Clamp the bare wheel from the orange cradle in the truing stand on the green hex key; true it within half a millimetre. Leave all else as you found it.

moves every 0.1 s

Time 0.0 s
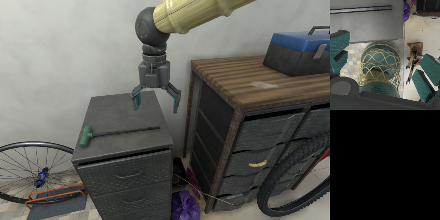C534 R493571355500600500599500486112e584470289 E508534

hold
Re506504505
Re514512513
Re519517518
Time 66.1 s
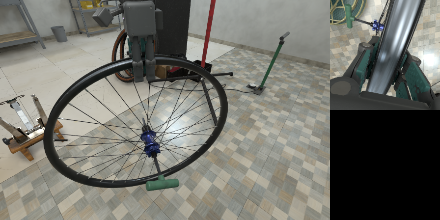C540 R486545341500600500469500595029e600481302 E508540

B510500500
B517500501
B524500503
B531500504
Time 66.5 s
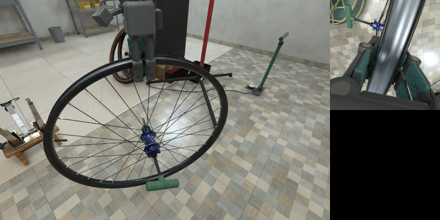C540 R486545341500600500469500595029e599481300 E508540

B537500505
B543500504
B549500504
B554500504
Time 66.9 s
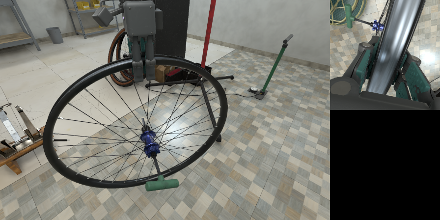C540 R486545341500600500469500595029e599481299 E508540

B559501504
B563501503
B567501501
B569500501
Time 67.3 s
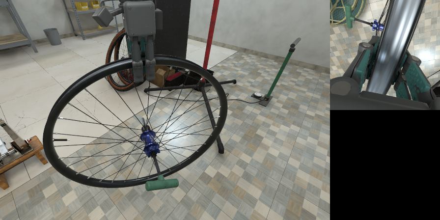C540 R486545341500600500469500595029e599481298 E508540

B571501501
B573501501
B573500499
B574500499
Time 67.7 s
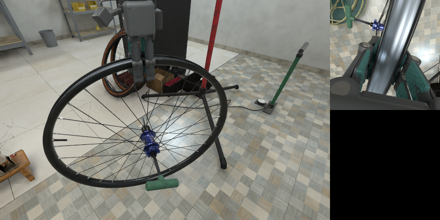C540 R486545341500600500469500595029e599481298 E508540

B573500501
B573500501
B570500500
B568500500
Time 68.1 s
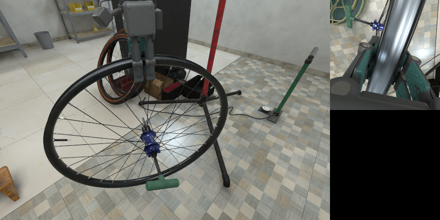C540 R486545341500600500469500595029e599481298 E508540

B564500500
B561500500
B556500500
B551500500
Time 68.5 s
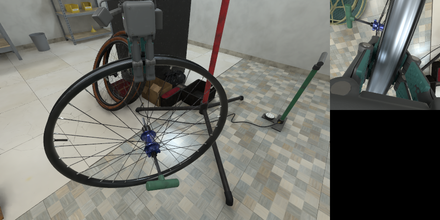C540 R486545341500600500469500595029e599481299 E508540

B545500501
B539500501
B533500500
B527500500
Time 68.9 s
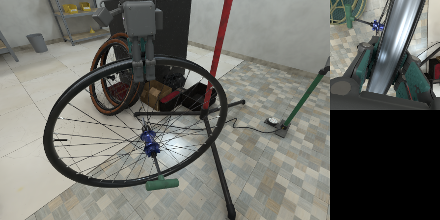C540 R486545341500600500469500595029e599481300 E508540

B520500500
B513500500
B506500500
B502500502
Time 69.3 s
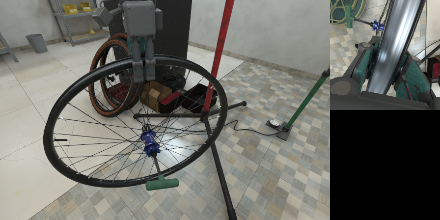C540 R486545341500600500469500595029e600481301 E508540

B501500506
B502500513
B503500520
B503501527
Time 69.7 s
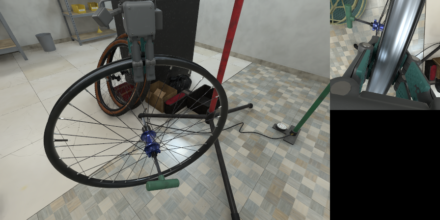C540 R486545341500600500469500595029e600481301 E508540

R499495499 B504501534
B506501540
B507501546
R499496500 B508501551
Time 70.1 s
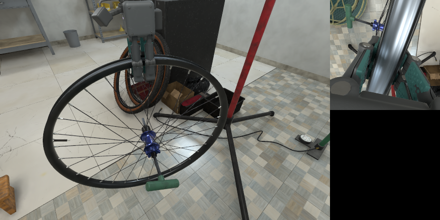C540 R486545341500600500469500595029e601481299 E508540

B508501556
B509501561
R499496499499499500500 B510501566
B510501569
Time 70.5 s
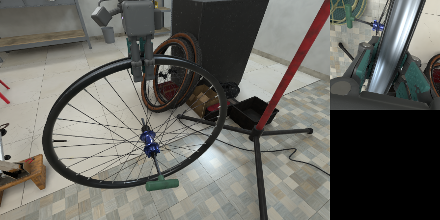C540 R486545341500600500468501595029e601481299 E508540

B511501573
B512501577
B512501579
B512501582
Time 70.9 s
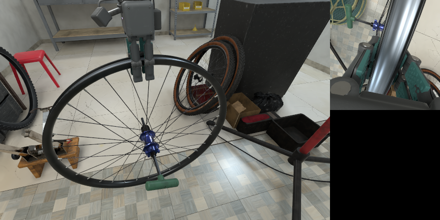C540 R485545341500600500468500595029e602481298 E508540

B512502584
B512502585
B512502584
B513502585
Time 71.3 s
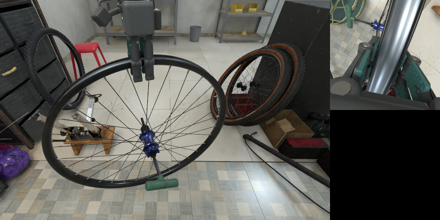C540 R485545341500600500468500595029e602481298 E508540

B513502585
B512502584
B512502582
B512502580
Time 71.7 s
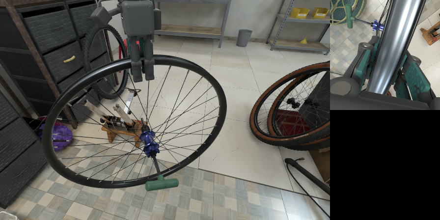C540 R485545341500600500468500595029e602481298 E508540

B511502578
B511502576
B510502573
R500496500 B510502569
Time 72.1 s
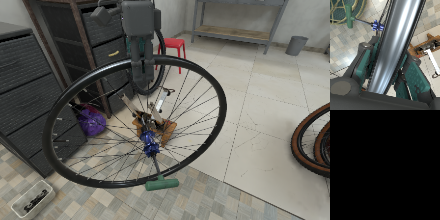C540 R485545341500600500468500595029e601481299 E508540

B509502565
B509502560
B508502556
B507502550
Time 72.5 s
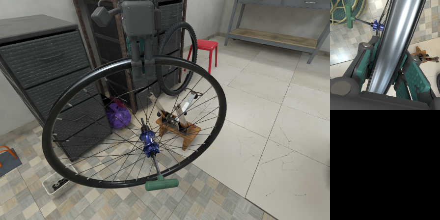C540 R486545341500600500468500595029e601481300 E508540

B506502545
R501495499 B505502539
B504502534
B503501528
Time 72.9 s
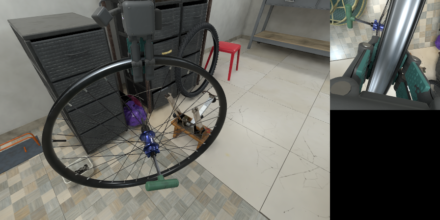C540 R486545341500600500468500595029e600481301 E508540

B502501522
R500496500 B502501516
R501496500501501500500 B501501509
R501496500
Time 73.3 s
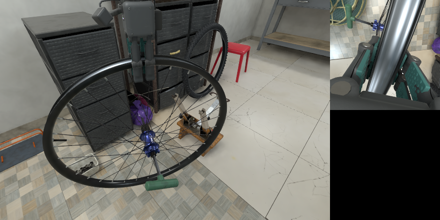C540 R486545341500600500469500595029e600481302 E508540

hold
hold
hold
hold
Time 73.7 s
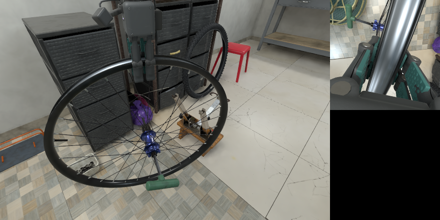C540 R486545341500600500469500595029e599481302 E508540

hold
E494497
E478489
E463481
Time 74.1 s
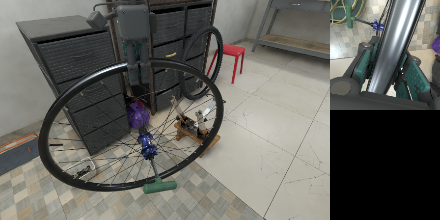C539 R481546340500600500465500594029e596482306 E506539

E461480
hold
hold
hold
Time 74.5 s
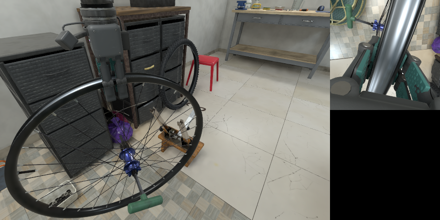C535 R468547337500600500454500589029e587483316 E499536

hold
R500496499500500500500
hold
hold
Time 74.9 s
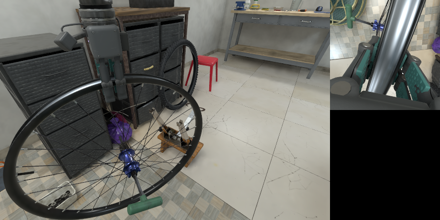C535 R468547337500600500454500589029e586483316 E499535

R494496501500497500500
R488496503500494499500
R482497504500491500500
R479497505500490500500
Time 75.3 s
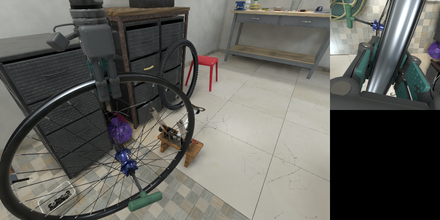C535 R463547338501600500444501583029e582484318 E499535

R474498507499488500500
R469499509499486500500e471511518
R467498511500484500500
R471498516500484500500
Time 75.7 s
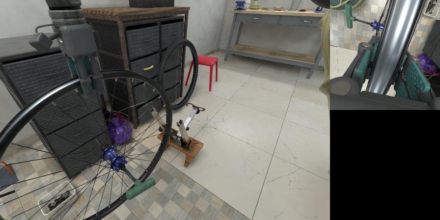C535 R450548343502600499426502567029e569488326 E499535

R489497525500488500500
R508497536500494500500e504515513
R522496540500498500500e516514511
R527496539
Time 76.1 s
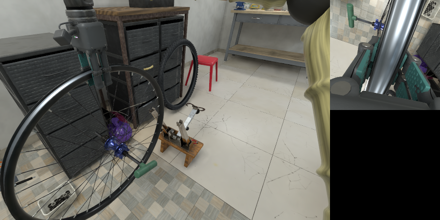C535 R453549358501600498419502558029e569495332 E499535

R528495536
R528496536
R528497536e518511505
R528497536
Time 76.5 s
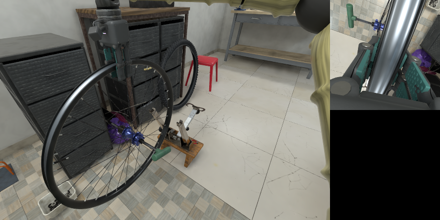C535 R465549374502600499419503558029e576499334 E499535

R528497537
R528497536
R528497536e514511504
R527498536
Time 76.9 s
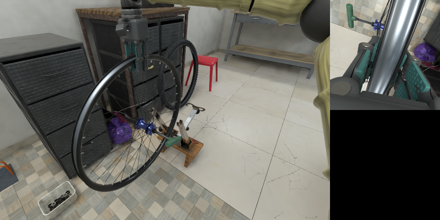C535 R477550389502600499419502558029e582503336 E499535

R527498536
R527497536
R527498536
R526498536e506511506
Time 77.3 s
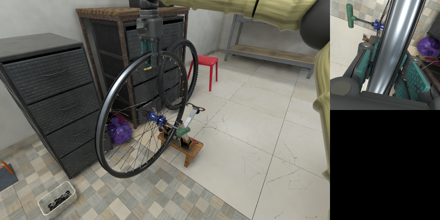C535 R489551406502600498419503558029e585507338 E499535

R525497533
R522497529
R518497524
R515496520
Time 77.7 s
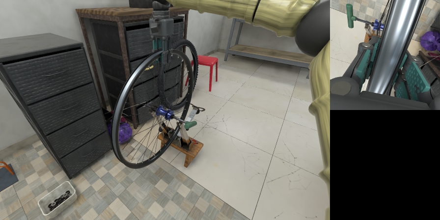C535 R498552418502600498419503558029e587512340 E499535

R511495515
R508495510
R504496504500501500500
hold
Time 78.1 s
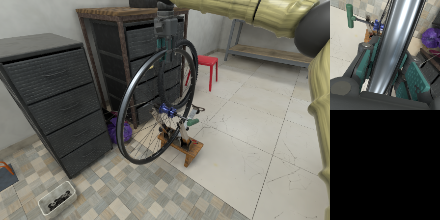C535 R501553422502600499420502560029e587513341 E499535

R499494499
hold
R499497499e501504501
R498504497e504506501
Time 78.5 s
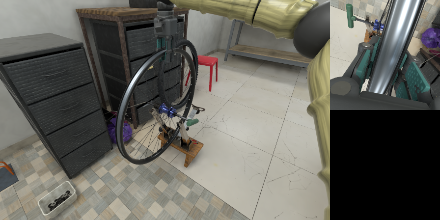C535 R501553422502600499420502560029e587513341 E499535

R497511496500500501500
R497512497
R499509498
R500506499
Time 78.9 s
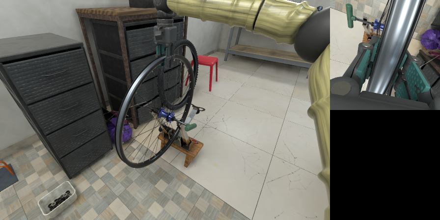C535 R500560421500600499420501559029e589516342 E499535

R500505499500500499500
R499504499
R499503499
hold
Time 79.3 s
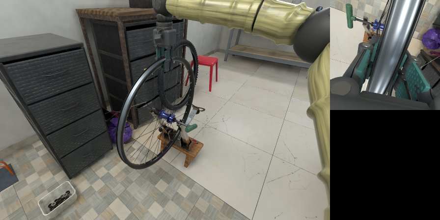C535 R500562421502600499420502560029e589516343 E499535

hold
hold
hold
hold
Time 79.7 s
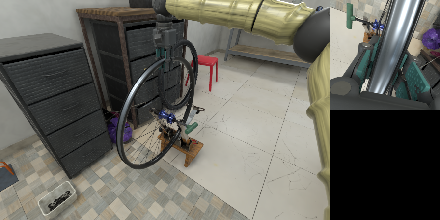C535 R500562421502600499420502560029e589516343 E499535

R501506499500499501522
hold
R501506499499500500500
hold
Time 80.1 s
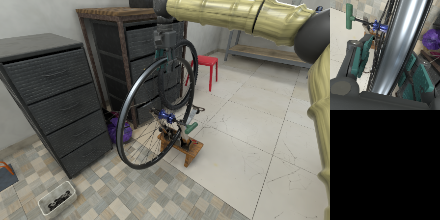C535 R500563421501600499420502560052e589517343 E499535

hold
hold
R500496500
R499485500
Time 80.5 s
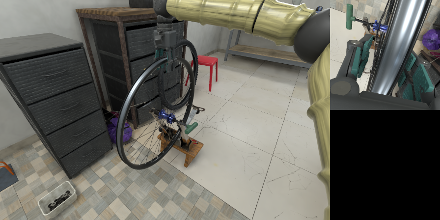C535 R500562421501600499420502560052e589517343 E499535

R499473500e495492496
R500465499e493490496
R503462498e494487494
R507462494e499485491
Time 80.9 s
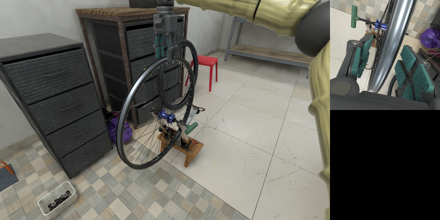C535 R501547421501600499420502560052e587512341 E499535

R511465491e504486490
R514470490e508488489
R512478491e508492491
R507489495
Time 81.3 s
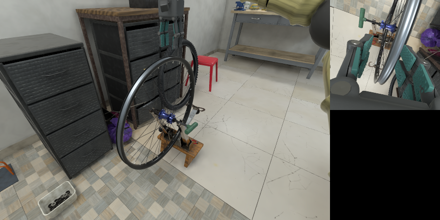C535 R506536417501600499420502560052e589507337 E499535

hold
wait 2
R500499499
hold
R500500500
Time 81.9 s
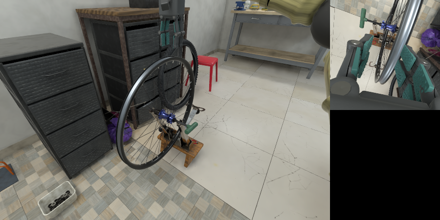C535 R506535417501600499420502560052e590507336 E499535

hold
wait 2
R500500499
R499501497
R498502493499499500500e501496497
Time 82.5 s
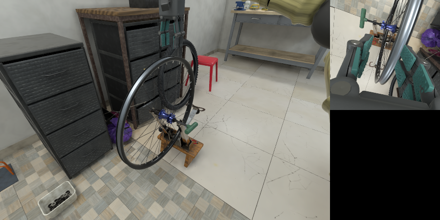C535 R506536416501600499420502560052e590507336 E499535

R497503487497499499500e501491493
R496505480496500499500e501488491
R495508473494500498500e502485488
R496511468493501498500e502482486
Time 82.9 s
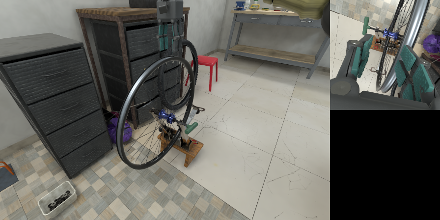C535 R505539408503600493419507559052e590502333 E499535

R498513463491502498500e502479482
R501515458489503498500e503478479
R504517455488504497500e503477477
R507518452487505497500e503475475
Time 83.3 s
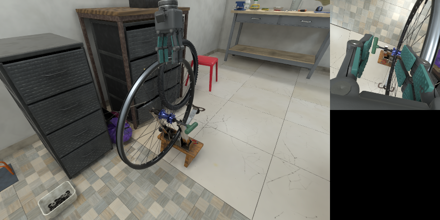C535 R505545391506597478422518560052e592492324 E499535

R511518449485508498500e504475473
R514518448484510498500e505475471
R516516447484511498500e505476470
R516514448484513498500e505477469
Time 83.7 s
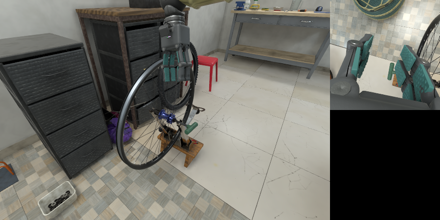C535 R511553369505590457432534564052e594482311 E499535

R517512450484514499500e505479469
R516510453485515499500e504481469
R515508456485515500500e504483470
R513505460486515500500e504485472
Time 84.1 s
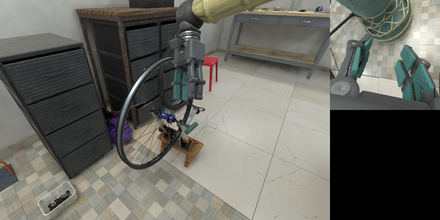C535 R517558350496580440445548568052e596473298 E499535

R511504465488514500500e504487474
R508502470490513500500e504489477
R506501476491511501500e503491481
R505500482493509501500e502493485
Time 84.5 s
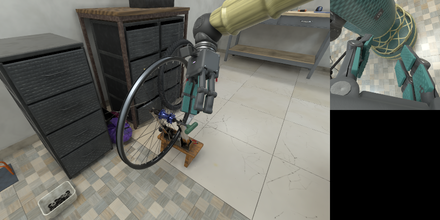C535 R521559335480568429460560569052e598469288 E499535

R503500487495506500500e501495489
R502500492497503500500e501497494
R501500497499501500500
hold
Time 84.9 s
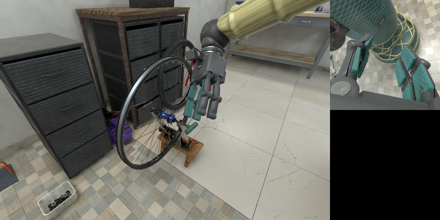C535 R523559331476564428464563569052e598467285 E499535

R499500500
hold
hold
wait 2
R499500501
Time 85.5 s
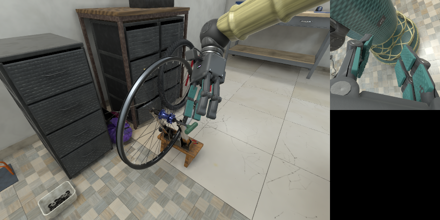C535 R522559331476565428464563569052e598467285 E499535

hold
hold
hold
E493500
E471500
